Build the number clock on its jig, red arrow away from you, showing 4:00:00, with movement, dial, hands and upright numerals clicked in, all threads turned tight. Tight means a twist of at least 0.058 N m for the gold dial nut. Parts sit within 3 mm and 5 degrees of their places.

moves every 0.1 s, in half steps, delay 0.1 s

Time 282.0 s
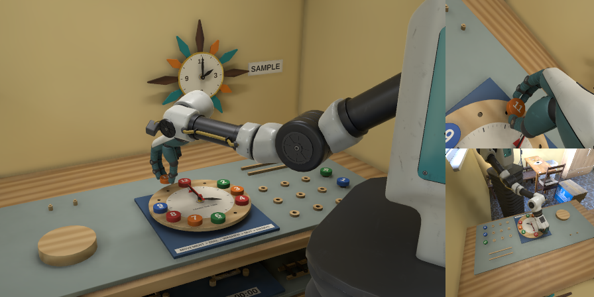C522 R464626520500600499435501576027t515527624i524568625m506569625r490542556l478542551e539575448

hold
R502506494499502502500
R505516491
R505520491502502501500
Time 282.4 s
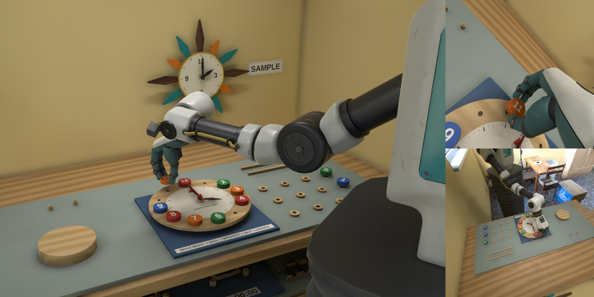C522 R464627520500600500435500576027t515527624i524568625m506569625r490542556l478542551e539575447

R503516497502502501500
R501512498
R501506498
R501504498
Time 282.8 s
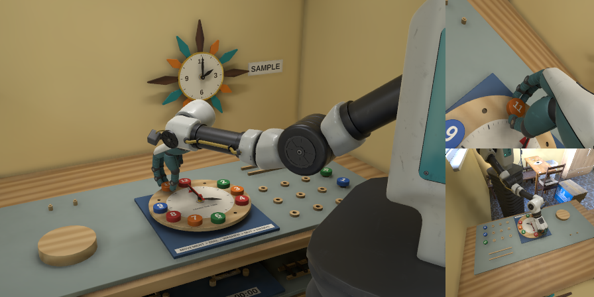C522 R464631519500600500436500577027t515527624i524568625m506569625r490542556l478542551e539576447

R501504496
R503502497
hold
hold
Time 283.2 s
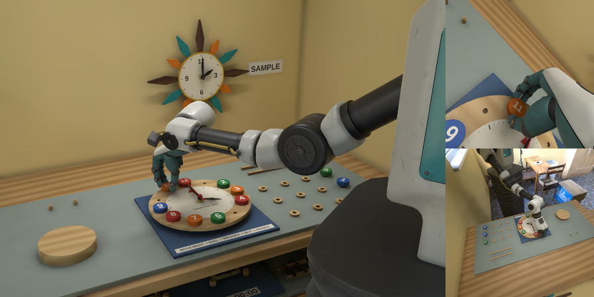C522 R464632519499600500436499577027t515527624i524568625m506569625r490542556l478542551e539576447

R501498498
hold
Rt500505499i500497500m500498500
Rt499500500i500499500m500499500
Rt500498500i500502500m500502500
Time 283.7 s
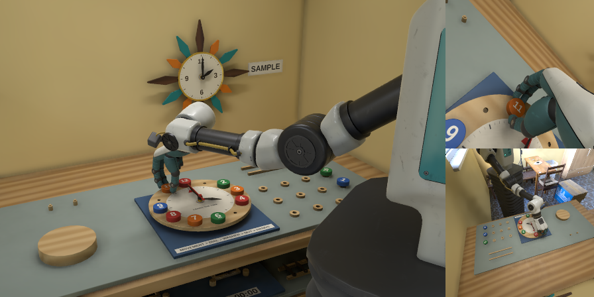C522 R465632519500600500436500577028t515526624i524568625m506569625r490542556l478542551e539576447

Rt500496500i500504500m500504500
hold
Rm500501500
Rt500498500i500501500r500500503l501498502
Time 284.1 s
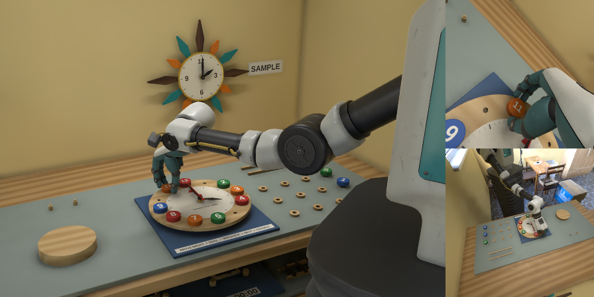C522 R465632519500600500436500577035t514522624i524572626m506573625r490542556l478542551e539576447

Ri500501500m500500501r500499504l500499503
R501494496m500501500r500498508l501498506
R501490496r500499506l500499504
R501482498t501499500
R501476498r500500502l500500502
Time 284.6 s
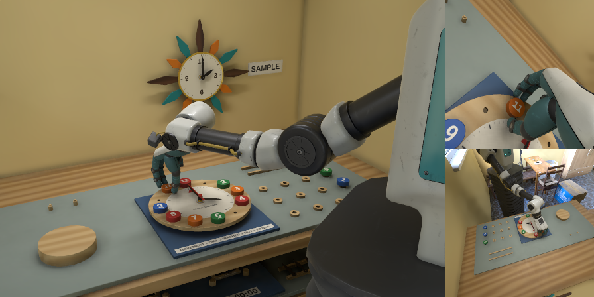C522 R465632519500600500436500577037t514521624i524573626m506573625r490540563l479540556e539576447

R501476498r500500502
hold
Rl500500501
R501496496
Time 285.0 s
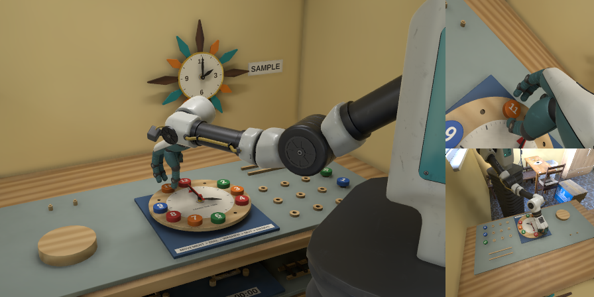C522 R465629520499600500436499577038t515520624i524573626m506573625r490540566l478540558e540577447

hold
Rl501500501
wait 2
R503496497
hold
R503496497
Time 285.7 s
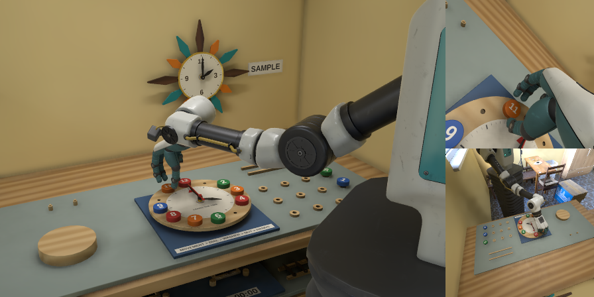C522 R465629519500600500436500577038t515520624i524573626m506573625r490540566l479540559e540577447

hold
hold
R513496485
R523496471
R526498468
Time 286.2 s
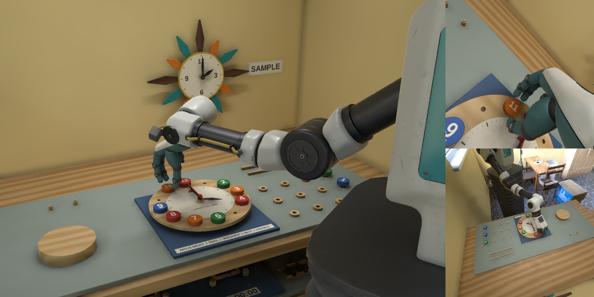C522 R466628518500600500436500577038t515520624i524573626m506573625r490540566l479540559e541578446

R517496478
R508500488
R502506494
R499514498
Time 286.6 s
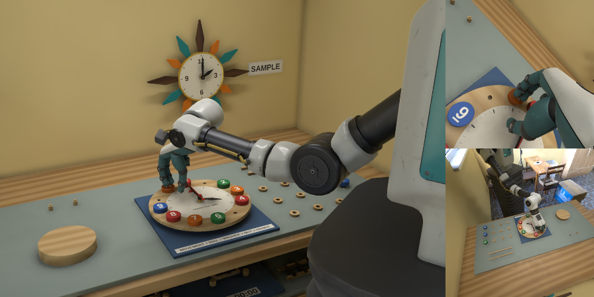C522 R469629514499600500436499577038t515520624i524573626m506573625r490540566l479540559e544584442

R501518498
R503522497
R504526495i500503500
R504526495m500502501
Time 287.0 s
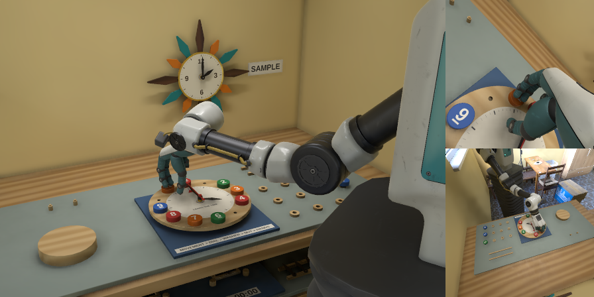C522 R469630515498600502436497577036t515520624i524571625m506572624r490540566l479540559e544583442

R504522495i500504501
R505500495i500505501m500503502
R505480495i500505502m500504503
R503478497i500505501
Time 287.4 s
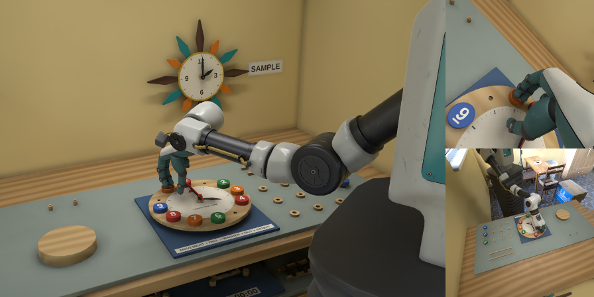C522 R469630514498600501436498577038t515520624i524573625m506574625r490540566l479540559e544584442

Ri500500501
Ri500498500m500498499
hold
hold
